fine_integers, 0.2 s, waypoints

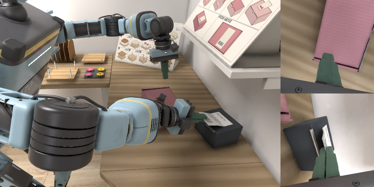R 716 -92 99, 91 31 -28, 26 9 96, 0. L 612 140 144, 13 -15 -98, -98 -19 -10, 0. Base. Camera 489 -612 517, 2 85 -53, 100 -1 2
71602,-9161,9941,12054,16842,12698,16,61206,14027,14393,23806,-19770,3107,0,0,0,0

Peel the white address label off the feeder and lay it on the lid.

73835,-8378,14271,12093,16836,12692,24,61193,14039,14338,23844,-19795,2987,0,62,3,0
